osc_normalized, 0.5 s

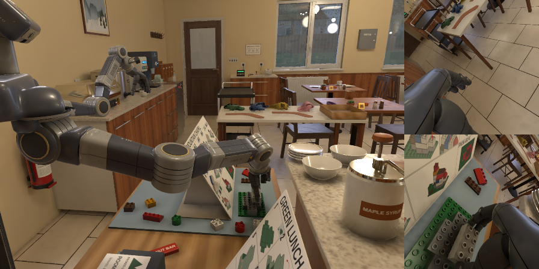R 674 -329 68, 9 -8 -99, 69 72 0, 57, tips 16 11 124, 24 83 125, 6 83 125, -10 43 56, -22 42 51. L 620 470 357, 0 0 -100, -94 -34 0, 96, tips 15 12 123, 21 -106 124, 4 -106 125, -13 -107 122, -28 -104 102. Base. Camera 15 -914 548, 56 77 -29, 80 -60 -3

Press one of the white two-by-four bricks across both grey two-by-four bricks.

[0.008, 0.005, -0.034, 0.000, -0.001, 0.014, 0.11, 0.000, 0.000, 0.000, 0.000, 0.000, 0.000, 0.000, 0.000, 0.000, 0.000, 0.000, 0.000, 0.000, 0.000, 0.000, 0.000, 0.000, 0.000, 0.000, 0.000, 0.000, -1.00, 0.000, 0.000, 0.000, 0.000, 0.000, 0.000, 0.000, 0.000, 0.000, 0.000, 0.000, 0.000, 0.000, 0.000, 0.000, 0.000, 0.000, 0.000]
